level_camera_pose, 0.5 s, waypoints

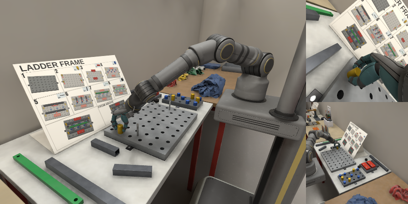R -127 363 601, -4 100 4, -86 -6 50, 24, tips 13 22 104, 21 58 105, 6 59 105. Base. Camera 388, 1 37 93, 100 -3 0
R468591400496600504414494550024t500500500i500500500m500500500 B500500500

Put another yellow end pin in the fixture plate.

R468589400496600504414494550034t500494500i499505500m500503500
